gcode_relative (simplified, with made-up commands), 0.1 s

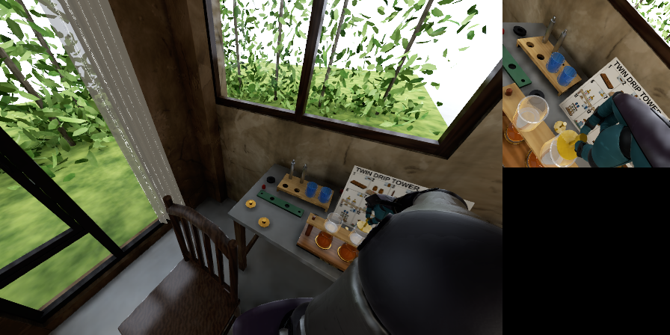R 305 -305 1042, 1 1 -100, 93 -37 0, 2, tips 15 36 124, 16 60 125, 7 45 63, -10 42 56, -22 41 51. Base. Camera 26 140 1529, 78 -11 -62, -14 -99 0

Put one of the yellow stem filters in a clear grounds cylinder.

G91 G1 X0.0 Y0.0 Z0.0 A0.0 B0.0 C0.0 S0.0
